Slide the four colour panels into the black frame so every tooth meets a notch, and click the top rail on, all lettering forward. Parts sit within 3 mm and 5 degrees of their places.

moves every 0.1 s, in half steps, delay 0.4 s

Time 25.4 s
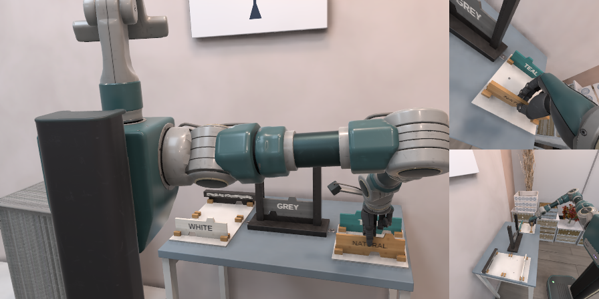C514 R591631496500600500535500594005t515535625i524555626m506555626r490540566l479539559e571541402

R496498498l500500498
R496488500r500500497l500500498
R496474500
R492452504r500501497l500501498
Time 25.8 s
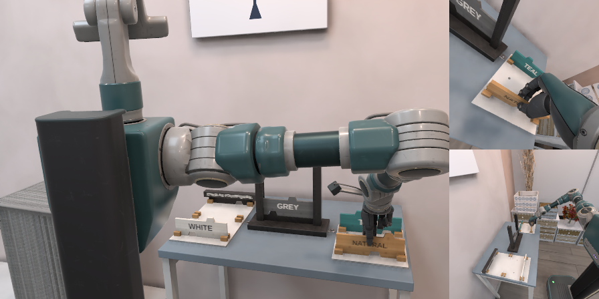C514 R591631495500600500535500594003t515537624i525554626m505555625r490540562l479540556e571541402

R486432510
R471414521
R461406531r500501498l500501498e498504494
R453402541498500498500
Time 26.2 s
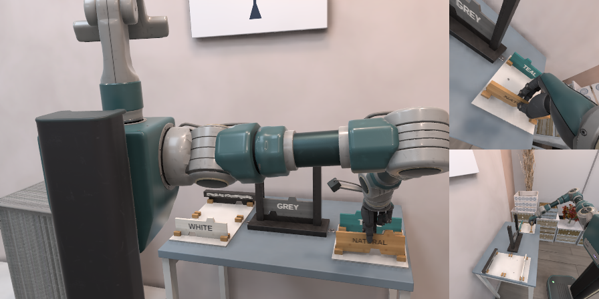C514 R590626496500600500535500594003t515537625i525554626m505555625r490540559l479540554e571539401

R451404545498500496500
R449406544498500496500r499501499
R449406544498500496500
R447408548498498496500
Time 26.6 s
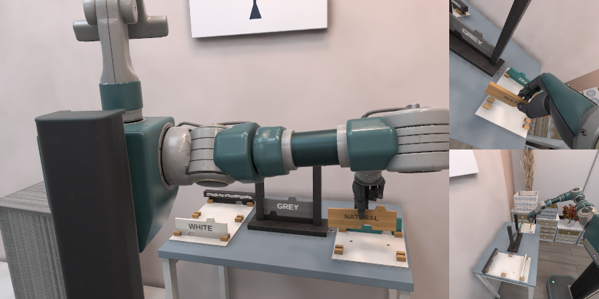C514 R584607502501600500535500594002t514537625i525554626m505555625r490542557l478541552e570539399

R444410550498498494500
R446410550
R448410552498500496500
R450410553498500496500
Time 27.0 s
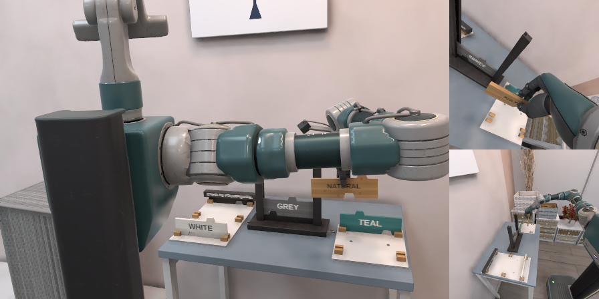C514 R574589512504600498535500594002t514537625i525554626m505555625r490542556l478541551e573543407

R450410555498500494500e503512616
R450414559498500494500e492502622
R446420564e484490624
R442436572
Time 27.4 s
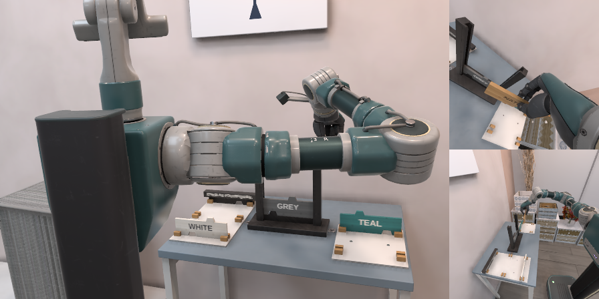C514 R564570523507600497534500594002t514537625i525554626m505555625r490542556l478541551e576549427

R438452578500500498500
R442482574t504522492i496487495r500501500
R450506563
R469520537
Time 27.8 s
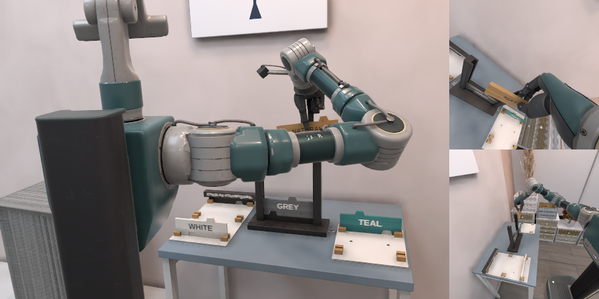C514 R554554537509600497534500594002t514537625i525554626m505555625r490542556l478541551e573548452

R486522516
R494514502
R496506500
R496502500
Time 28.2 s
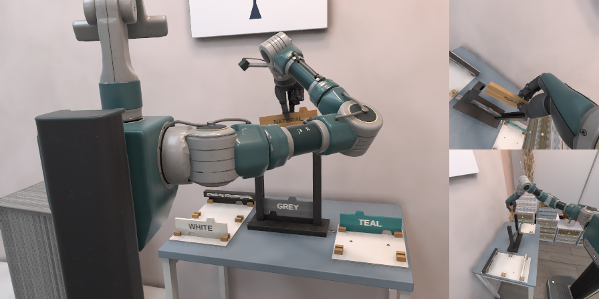C514 R544554550510599496534500594003t515537625i524554626m505555625r490543556l478541551e567547468

hold
hold
hold
hold
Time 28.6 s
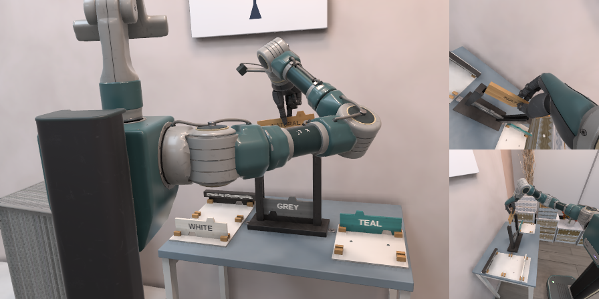C514 R544556551510599496534500594003t515537625i524554626m505555625r490543556l478541551e567548468

hold
R498498496
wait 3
R496502498504506500500
R496504498508512502500
R498506496
R498506496502504500500
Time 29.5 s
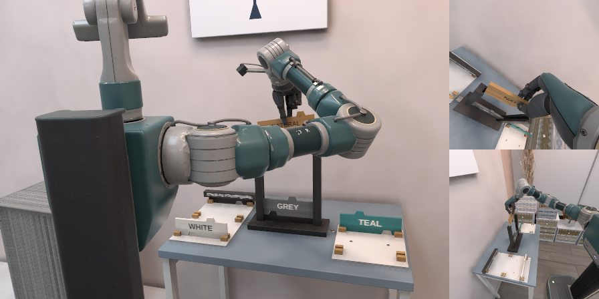C514 R544556551510599497534500594003t515537625i524554626m505555625r490543556l478541551e567548467

R496512498
R496518500
R496522500
R496522498
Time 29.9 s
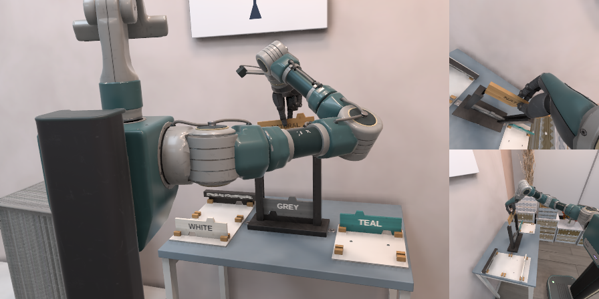C514 R544558550509600499540497592003t515537625i524554626m505555625r490543556l478541551e568550466

R496516498502500500500
R496510498502500502500
R500512498504500512500
R504518496505500518500i496486494
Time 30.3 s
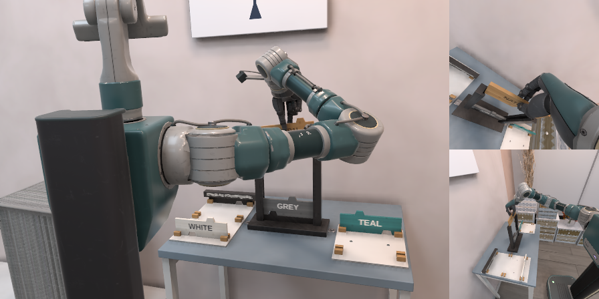C514 R544562551509600499540497592003t515537625i524554626m505555625r490543556l478541551e568551465

R504520496506500514500
R498516498504500506500
R496516500502500502500
R496520498
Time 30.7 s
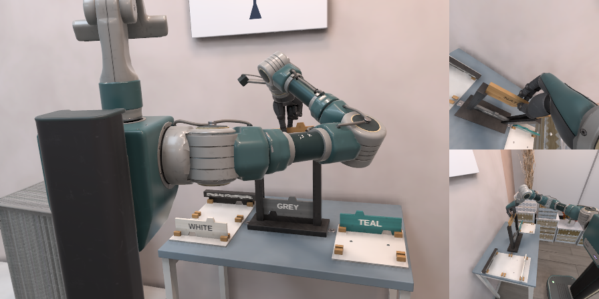C514 R544565551502600502540498592003t514537625i524554626m505555625r490543556l478541551e570554462

R496530498e504506486
R496540498e504510484
R496556498e505514482
R496572500
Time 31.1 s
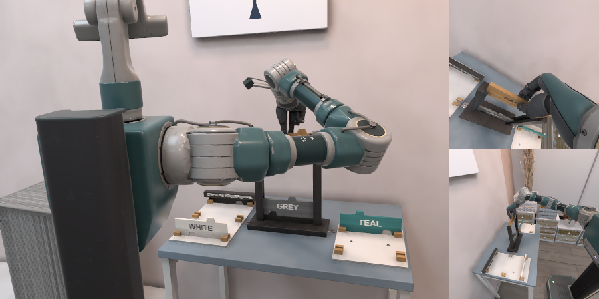C514 R544570550499600503540497592003t514537625i523554626m505555625r490543556l478541551e570555459

R498584500
R496592500
R496592500
R496588500
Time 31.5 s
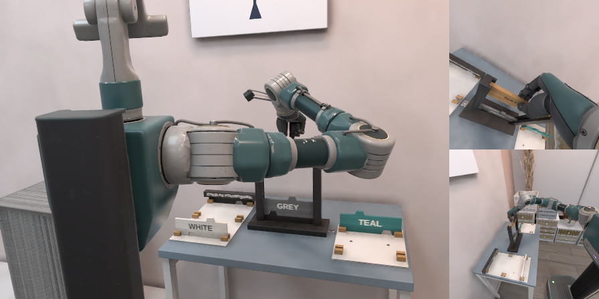C514 R544581550499600503540497592002t514537625i523553626m505555625r490543556l478541551e571558456

R498574500
R496558500
R496538500
R496524500
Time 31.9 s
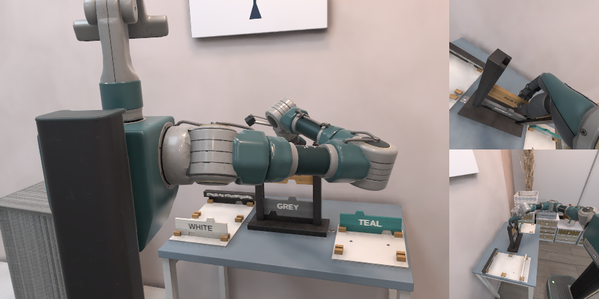C514 R544600550499600503540497592003t514537625i523553626m505555625r490543556l478541551e571564452

R496510500
hold
hold
R498498498t503511497i499493498m500496498
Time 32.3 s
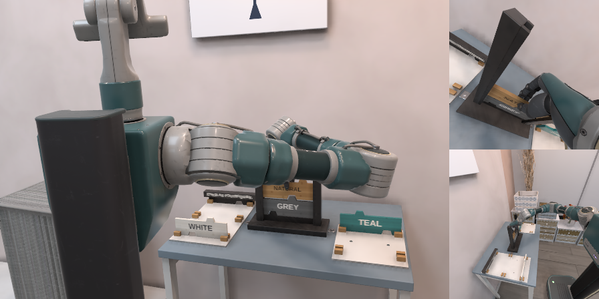C514 R544609550499600503540497592003t514537625i523553626m505555625r490543556l478541551e571567451

Rt499500500i500499500m500499500
Rt500499500i500501500m500501500
Rt500499500i499502500m500502500
Rt500499500i499502500m500503500
Rt500498500i500503500m500503500
R498496498t501492499i500510499m500508500r500498503l500500502
R498488498i500512499m500509500r500497504l500499503
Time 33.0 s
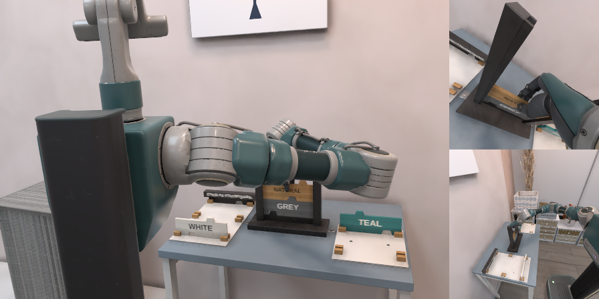C514 R544609550499600504540497592006t513534625i524554626m505556625r490543556l478541551e571567451

R498474498i500509499m501507500r500499505l501498506
R492452490t501498500r500499503e504478500
R483430479498498500500r500500502l500500503
R471434453r500500502l500500502
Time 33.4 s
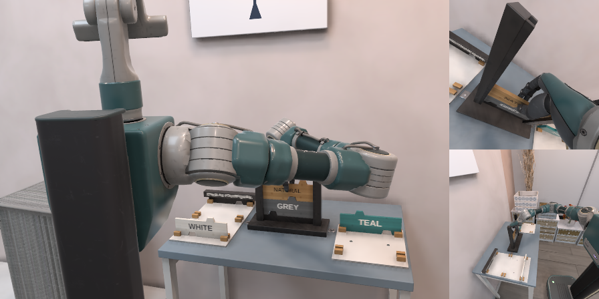C514 R544609550499600503540497592016t514530625i523560626m505562625r490542557l478541552e571567451

R466456423498498500500r500500502l500500502
R489482404498498498500r500500502
R523500399r500500502
R555512408498496500500r500500502l501500501
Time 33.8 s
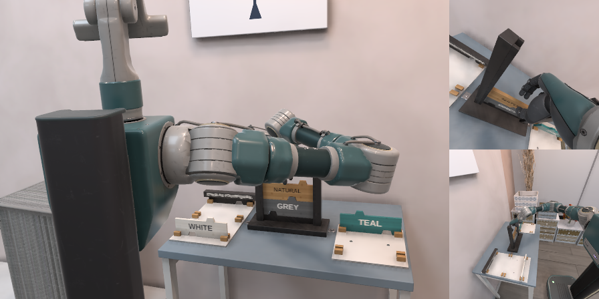C514 R542598548499600503539498592025t515526624i523567625m506567625r490540562l478540557e572562450

R574516418r500500502
R588518437
R595520453498498500500
R603520479
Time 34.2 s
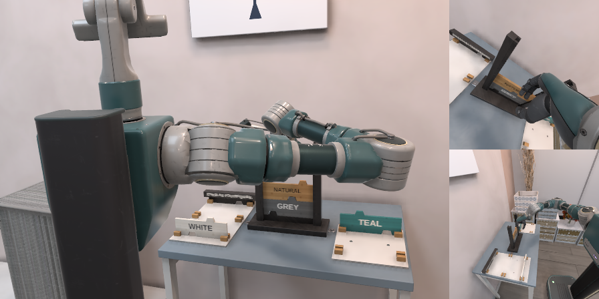C514 R543595529500600502538498592025t515526625i523567625m506567625r490541564l478539559e576555430

R606522501498498500500
R605526521498498500500
R603530533
R599534539500498498500
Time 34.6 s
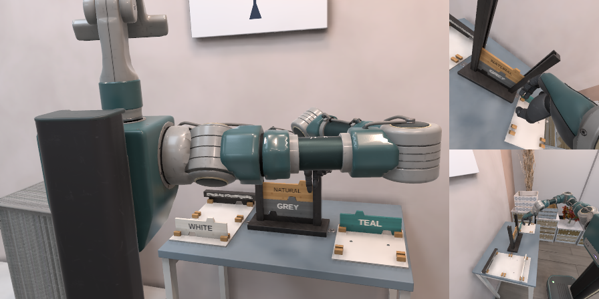C514 R562599517500600501536499593025t515526625i523567625m506567625r490540566l479539560e574545412

R595538539
R583544535
R567548530
R543542519
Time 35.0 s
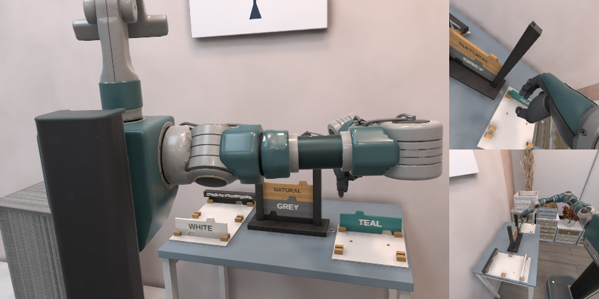C514 R584605521499600500535501594025t515526625i523567625m506567625r490540566l479539560e575548417

R520530511
R504516502
R498508500
hold
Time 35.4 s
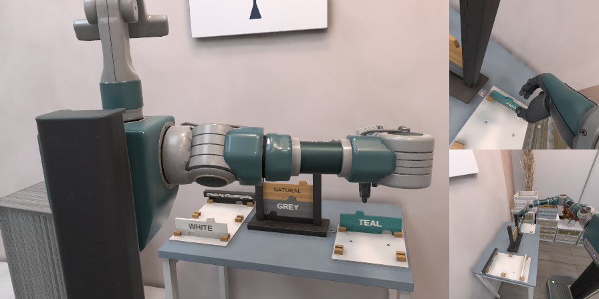C514 R600615528500600500535501594025t515526625i523567625m506567625r490540566l479539560e576555426

hold
hold
R498508498t500505500i500497500m500496500
R500522496t500506500i500496500m500495500
